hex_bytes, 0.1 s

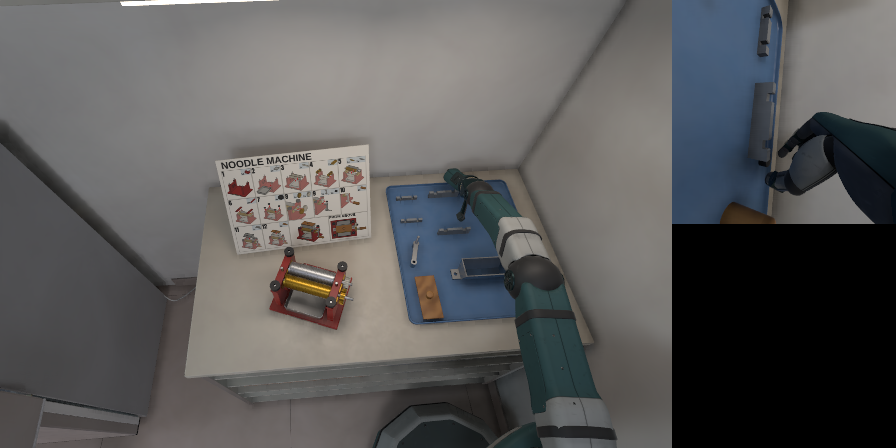R 422 973 768, 52 75 42, -63 -1 78, 15, tips 15 25 125, 16 67 126, 7 43 74. Base. Camera 1012, 0 85 53, 100 0 0

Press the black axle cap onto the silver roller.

8107EF82A80B7F77F9D88800800800800800800800800800800800800
